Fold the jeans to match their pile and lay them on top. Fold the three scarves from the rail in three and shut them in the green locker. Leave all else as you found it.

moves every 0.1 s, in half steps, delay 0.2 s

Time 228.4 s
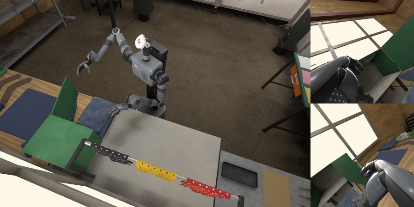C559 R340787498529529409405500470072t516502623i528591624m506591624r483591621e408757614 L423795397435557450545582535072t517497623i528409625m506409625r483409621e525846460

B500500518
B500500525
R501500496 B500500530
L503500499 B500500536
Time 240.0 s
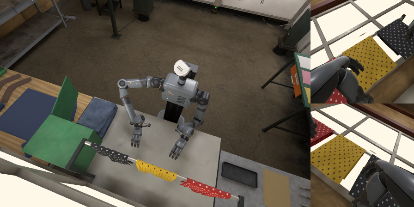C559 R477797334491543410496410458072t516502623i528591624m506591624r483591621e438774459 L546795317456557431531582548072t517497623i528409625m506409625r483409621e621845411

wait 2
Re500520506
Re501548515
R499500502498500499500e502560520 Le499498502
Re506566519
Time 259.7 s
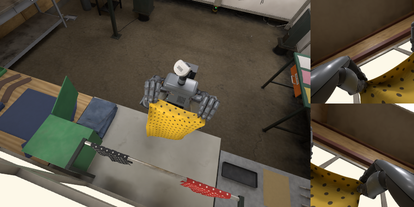C559 R502631332493484402501401516000t517537624i524549625m506549625r487547621e493750400 L551631317450484415492599486000t516461623i524450625m506451625r487452621e585753363

R495592490513502498500 L495592490511498493500
R496584488515502499500 L496586488513498494500
R498578487515502499500 L498578487515498492500
R496574486515502499500 L496574486515498492500
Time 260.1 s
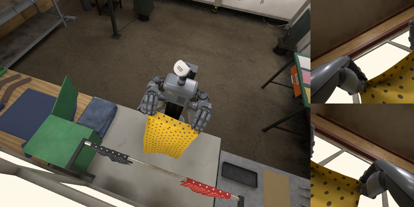C559 R501656329491495401500400506000t517537624i524549625m506549625r487547621e488767398 L550656314452495413498600495000t516461623i524450625m506451625r487452621e587770360

R495574484517502499500 L494574485513498492500
R496574482518502497500 L493574483513498492500
R496574482516502497500 L494574481515498492500
R494574479515502499500 L494574479515498492500
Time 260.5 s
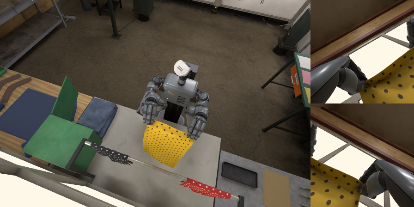C559 R500673326489506401499400494000t517538624i524549625m506549625r487547621e486778399 L549673311453506412503600506000t516461623i524450625m506451625r487452621e588782360

R492574479517502499500 L494574479515498492500
R493572477516502497500 L492574479515498492500
R493572477516502497500 L493574477513498492500
R494574475517502499500 L494572475513498492500
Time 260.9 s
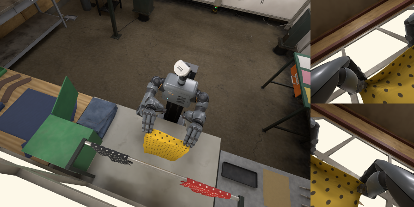C559 R499690321488519403497402482000t517538624i524549625m506549625r487547621e485788401 L548690306455519413508598517000t516461623i524449625m506451625r487452621e590792362

R494572475515502499500e491530514 L492572474515498494500
R493564477513502498500 L493564477513498494500
R494552481511500497500 L494552481510500495500
R496540486509500499500 L494540485508500496500
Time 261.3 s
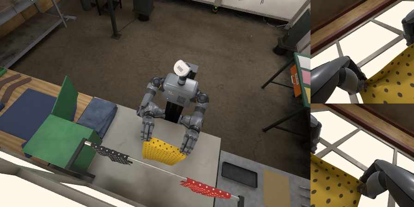C559 R498705316487529405496404471000t517538624i524549625m506549625r487547621e484796404 L546705301457529414513596526000t516461623i524449625m506451625r487452621e591801364

R497528489506500500500 L497528491508500496500
R499512496504500499500 L499514496
R500502500
hold
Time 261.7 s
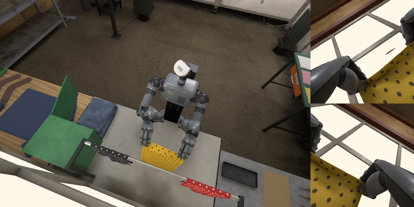C559 R496717312486536408494407464000t517538624i524549625m506549625r487547621e484799405 L545717297459537417516593533000t516461623i524449625m506451625r487452621e592805366

hold
R500500500
hold
hold
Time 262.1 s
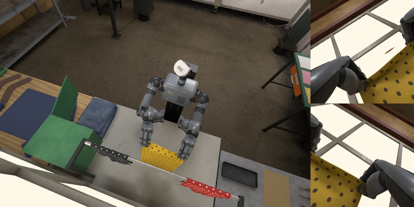C559 R496717312487537408494407463000t517538624i524549625m506549625r487547621e484799405 L545718297459538417517593534000t516461623i524449625m506451625r487452621e593805366

hold
hold
hold
hold
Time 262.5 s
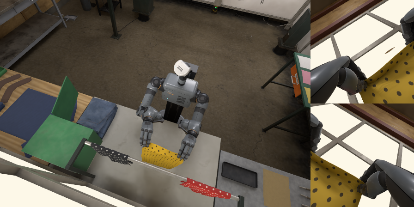C559 R496717311487537408494407463000t517538624i524549625m506549625r487547621e484799405 L545718297459538417517593534000t516461623i524449625m506451625r487452621e593805366

hold
hold
hold
hold
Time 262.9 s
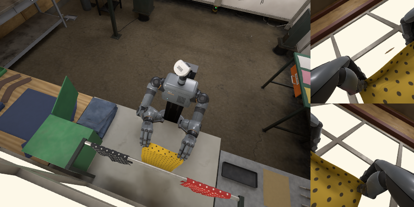C559 R496717311487537408494407463000t517538624i524549625m506549625r487547621e484799405 L545717297459538417517593534000t516461623i524449625m506451625r487452621e593805366

hold
hold
hold
hold
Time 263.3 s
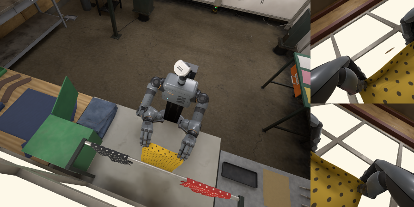C559 R496717311487537408494407463000t517538624i524549625m506549625r487547621e484799405 L545717297459538417517593534000t516461623i524449625m506451625r487452621e593805366

hold
hold
hold
hold
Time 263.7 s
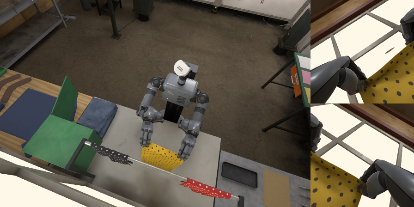C559 R496717311487537408494407463000t517538624i524549625m506549625r487547621e484799405 L545717297459538417517593534000t516461623i524449625m506451625r487452621e593805366

hold
hold
hold
hold
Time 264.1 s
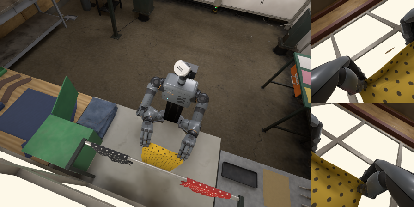C559 R496717311487537408494407463000t517538624i524549625m506549625r487547621e484799405 L545717297459538417517593534000t516461623i524449625m506451625r487452621e593805366

hold
hold
hold
hold
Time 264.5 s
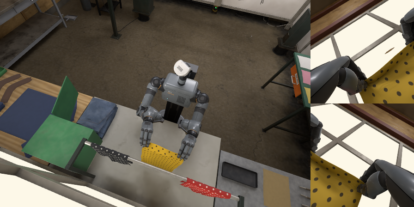C559 R496717311487537408494407463000t517538624i524549625m506549625r487547621e484799405 L545717297459538417517593534000t516461623i524449625m506451625r487452621e593805366

hold
hold
hold
hold
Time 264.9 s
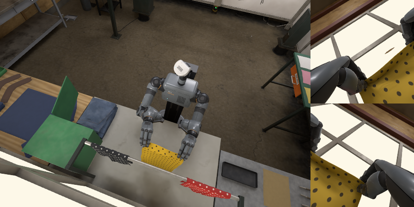C559 R496717311487537408494407463000t517538624i524549625m506549625r487547621e484799405 L545717297459538417517593534000t516461623i524449625m506451625r487452621e593805366

hold
hold
hold
hold
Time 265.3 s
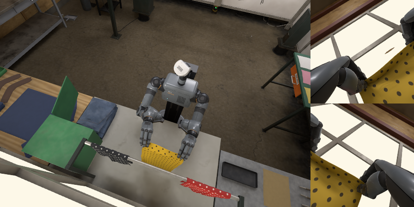C559 R496717311487537408494407463000t517538624i524549625m506549625r487547621e484799405 L545717297459538417517593534000t516461623i524449625m506451625r487452621e593805366

R499510497502500501500 L499510496
R498522493504500499500 L496522492505498497500
R497534491509502499500 L495534490508498496500
R497542491511502499500 L497542491509500497500
R500546494511500499500 L500544494510500495500
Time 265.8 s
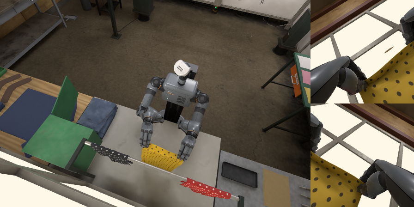C559 R496720311487539409494408462000t517538624i524549625m506549625r487547621e484800406 L544720296460539417517592535000t516461623i524449625m506451625r487452621e593806366

R501546498511500499500 L501544498510498495500e523516501
R503546505513500498500 L503546505510500495500e536518499
R504544512513500498500 L504546512510500495500e530518504
R506540519511500497500 L506540519512500496500
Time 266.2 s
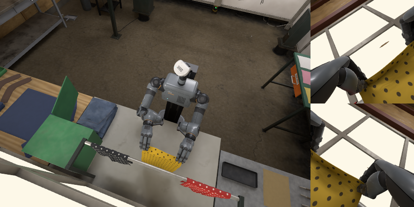C559 R495730309486546412493411454000t517538624i524549625m506549625r487547621e484804408 L544730294462546420520589542000t516461623i524449625m506451625r487452621e595810368

R506536525511500497500 L506536525513500494500
R508530532513500498500 L508530532513500494500
R511526537513500498500 L511528537511500493500t507461478
R512526540513500500500 L512526540510500495500
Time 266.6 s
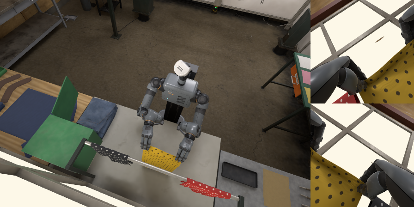C559 R497740313487554417492416447000t517538624i524549625m506549625r487547621e484809410 L545739298464554424523584549000t516461623i524449625m506451625r487452621e600814369

R511528537513500500500 L513528538512500496500
R510528535513500498500 L512528535513500494500
R510530535513500498500 L510530535513500494500
R510530535511500497500 L510530535510500495500
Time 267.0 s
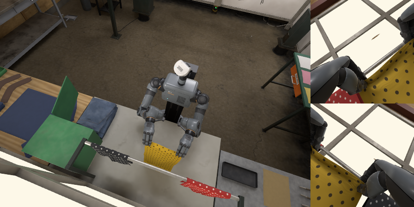C559 R499745321488561422491421440000t517538624i524549625m506549625r487547621e484813413 L548745306466560428526580555000t516461623i524449625m506451625r487452621e601818372

R512530533511500497500 L512530533510500495500
R512530533513500498500 L512528533513500494500
R510530535513500498500 L510528535513500494500
R510530535513500498500 L510532535511500493500
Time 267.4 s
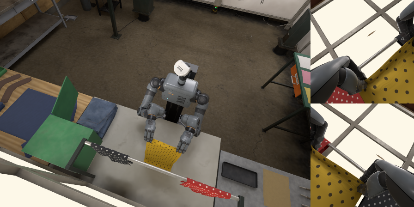C559 R501752329489568427490426433000t517538624i524549625m506549625r487547621e484817415 L550752314468568433529574561000t516461623i524449625m506451625r487452621e602821374

R510530533513500498500 L510532535510500495500
R510530533513500498500t506539478 L510530533512500496500
R512530533511500497500 L510530533513500494500
R510532533511500497500e498512514 L510532533511500493500
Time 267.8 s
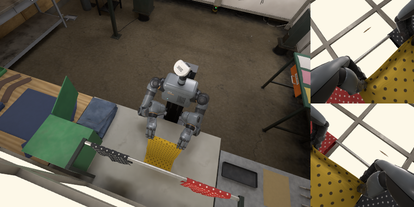C559 R504760337490575435489434426000t517538623i524549625m506549625r487547621e485820418 L552760322472575440532566567000t516460623i524449625m506451625r487452621e602825377

R510532533513500498500m500487493 L510532533510500495500
R510532533513500500500 L510532533512500496500
R511532531511500499500 L511532531513500494500
R508528528511500497500 L508528528510500495500e517508506
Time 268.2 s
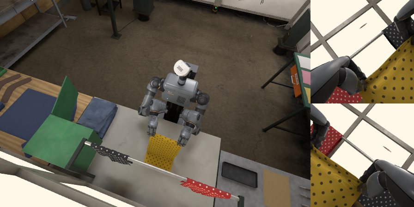C559 R507768345491581442488441420000t517539623i524549625m506548625r487547621e485823420 L555768330475580446535559573000t516460623i524449625m506451625r487452621e603828380

R507524523511500497500 L507524523508500496500e520506504
R507518517 L507518517508500496500
R504514512504500499500 L504514512
L500508506503500499500
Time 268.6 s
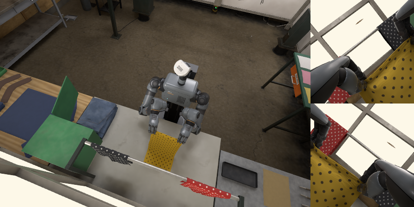C559 R509774351492586449487448415000t517539623i524549625m506548625r487547621e486826423 L557774336477585452537553577000t516460623i524449625m506451625r487452621e606830382

hold
hold
hold
hold
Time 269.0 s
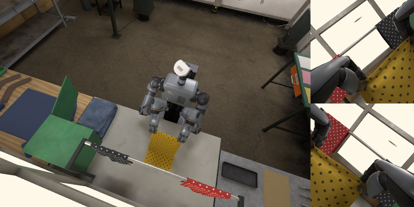C559 R509776353492587450487450415000t517539623i524550625m506548625r487547621e487827424 L557776338478586454537550578000t516460623i524449625m506451625r487452621e606831383

hold
hold
hold
hold
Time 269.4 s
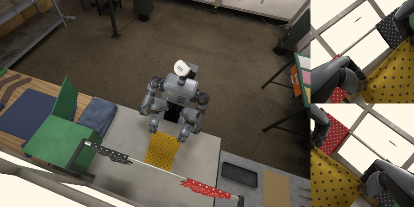C559 R509776353492587451487450414000t517539623i524550625m506548625r487547621e487827424 L557776338478586455537550578000t516460623i524449625m506451625r487452621e606831383

R500510500 L502510501
R498522499 L502522501
R499532497 L501530496500502500500
R497536495498498499500 L498536493
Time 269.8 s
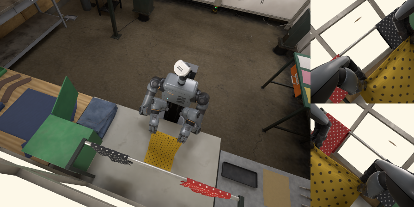C559 R509777353492587451487450414000t517539623i524550625m506548625r487547621e487827425 L557777338478586455537550578000t516460623i524449625m506451625r487452621e606831384

R496536488497498501500 L497538489497500501500
R494536481497500501500 L495536484
R491534476496500501500 L493534477497500501500
R490532472496500501500 L493532470497500501500
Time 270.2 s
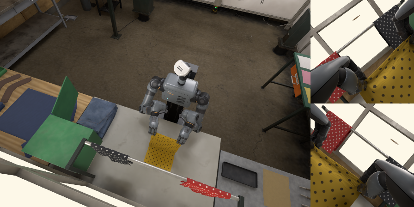C559 R509785351492586450488449415000t517539623i524549625m506548625r487547621e486832432 L557785336478586454538551577000t516460623i524449625m506451625r487452621e611837391

R490530467496500501500 L490530465497500501500
R487530462 L489530463495500503500
R486528460496500501500 L488528460
R487526458 L487528458497500501500
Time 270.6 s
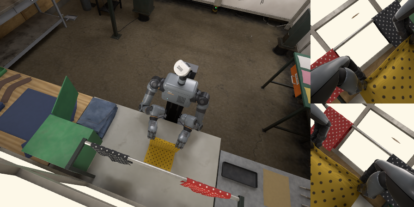C559 R507792345492585447488447416000t517539623i524549625m506548625r487547621e485835437 L555792330477585453537553576000t516460623i524449625m506451625r487452621e615840396

R485526455496500501500 L485526455497500501500
R484524453 L486526453497500503500
R485526451496500501500 L487526451495500503500
R487524451 L485526451
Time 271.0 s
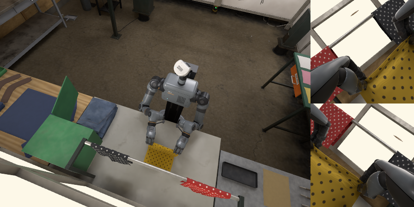C559 R504798335492583445488444418000t517539623i524549625m506547625r487547621e485836438 L552798320476584450537555575000t516460623i524449625m506451625r487452621e617840397

R487524451496500501500 L485524451497500501500
R485524451 L485524451497500503500
R486526453496500499500 L486526453495500503500
R488526454496500501500 L486526453
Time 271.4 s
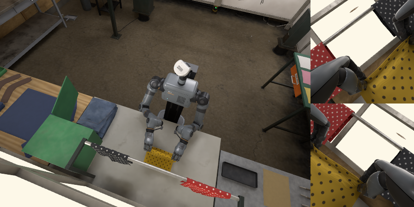C559 R500803324491582443488442419000t517539623i524549625m506547625r487547621e485835437 L549803309475582449536557574000t516460623i524449625m506451625r487452621e616840396

R487526456496500501500 L487526456497500501500
R488526458496500501500 L487526458495500503500
R489528463496500501500 L487528462
R490530467496500501500 L490530465497500501500
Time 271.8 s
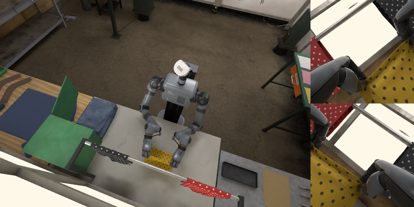C559 R497809313491580441488440420000t517539623i524549625m506547625r487547621e486834434 L545809299474581447535559572000t516460623i524449625m506451625r487452621e615839394

R491530470496500501500 L491530470495500503500
R492530474496500501500 L492530474
R494534479496500501500 L494534479497498501500
R497536484496500501500e503504505 L494534485497498501500
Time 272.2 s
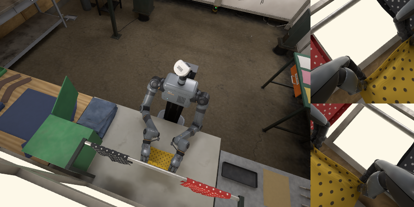C559 R494816305491579439489438422000t517539623i524549625m506547625r487547621e487833432 L543816290473578444535562570000t516460623i524449625m506451625r487452621e613839394

R497532491e492502506 L496534492497500501500
R497528497498500499500e493502508 L499530496497500501500e508506509
R500524500e496502507 L501524498e511502504
R500518500e494500506 L502518501e513500500
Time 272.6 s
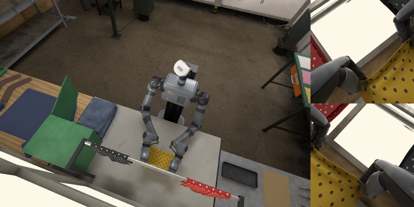C559 R493823301490577437489436424000t517539623i524549625m506547625r487547621e488834433 L542823287473577443534564569000t516460623i524449625m506451625r487452621e612840395

R500510500e495500503
L500502500
hold
hold
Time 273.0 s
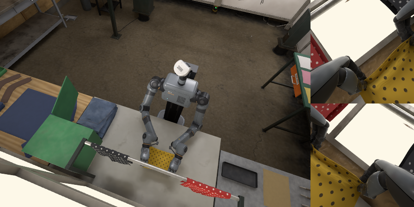C559 R493827301491577437489436424000t517539623i524549625m506547625r487547621e487834434 L542827286472577442533564569000t516460623i524449625m506451625r487452621e614840396

hold
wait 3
R500508500 L499510502
R501520503 L499520502
R503528505 L501528504
